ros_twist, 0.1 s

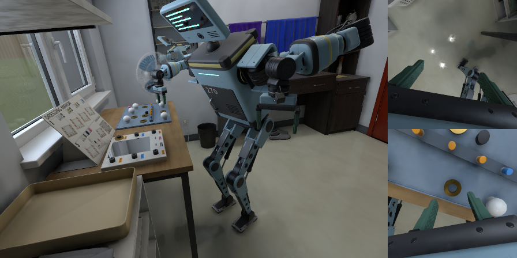R 217 -539 88, -1 -2 -100, 18 -98 2, 60. L 237 460 172, -1 1 -100, 41 -91 -1, 110. Base. Camera 840 856 474, -50 -78 -39, -82 57 -9

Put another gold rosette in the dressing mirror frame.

right_twist: {linear: {x: 0.001, y: 0.000, z: -0.100}, angular: {x: 0.00, y: 0.00, z: 0.00}}
right_gripper: {position: 0.060}
left_twist: {linear: {x: 0.000, y: 0.000, z: 0.000}, angular: {x: 0.00, y: 0.00, z: 0.00}}
left_gripper: {position: 0.110}
cmd_vel: {linear: {x: 0.000, y: 0.000}, angular: {z: 0.00}}
